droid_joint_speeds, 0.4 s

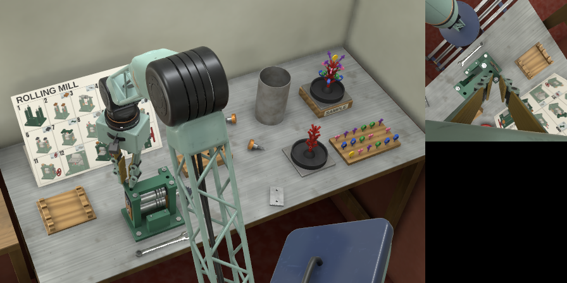R joints 90 21 116 0 43 -130, 31 -627 182, 0 0 -100, 64 -77 0, 21. Torso joints 33. Base. Camera 411 469 1611, -34 -58 -74, -88 47 4

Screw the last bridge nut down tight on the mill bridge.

[0.00, 0.00, 0.00, 0.00, 0.00, -0.04, 0.96, 0.000, 0.000, 0.000, 0.000]
